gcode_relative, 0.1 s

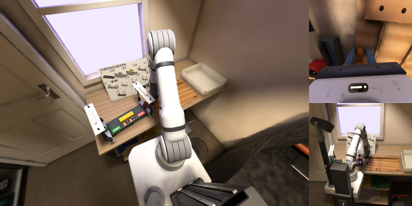R 507 -91 26, -1 -1 -100, 29 -96 0, 33. Base. Head -23 54. Camera -9 121 776, 54 -23 -81, -39 -92 0

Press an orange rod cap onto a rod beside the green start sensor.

G91 G1 X0.0 Y0.0 Z0.0 A0.0 B0.0 C0.0 S0.0
